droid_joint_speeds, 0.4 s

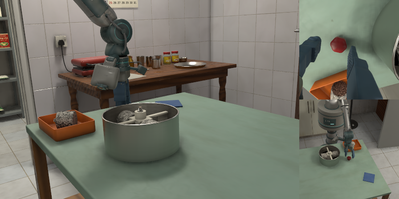R joints -24 60 79 0 41 -140, 624 261 835, 0 0 -100, -27 -96 0, 62. Torso joints 246. Camera 577 -661 1101, 14 96 -24, 99 -16 -5

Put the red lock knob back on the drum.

[-0.02, 0.15, -0.07, 0.00, -0.11, 0.01, 0.31, 0.000]
